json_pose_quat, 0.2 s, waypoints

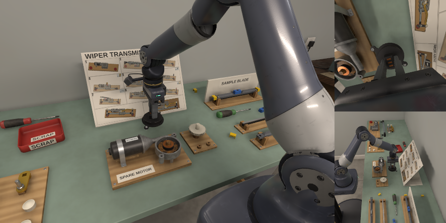R 538 148 947, -1 0 -100, 100 -2 -1, 23. Base. Camera -22 348 1359, 75 -35 -56, -40 -92 4
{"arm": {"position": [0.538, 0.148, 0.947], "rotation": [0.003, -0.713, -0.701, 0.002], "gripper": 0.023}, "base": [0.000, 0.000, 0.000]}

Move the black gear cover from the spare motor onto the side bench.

{"arm": {"position": [0.544, 0.147, 0.916], "rotation": [0.002, -0.711, -0.703, 0.000], "gripper": 0.000}}
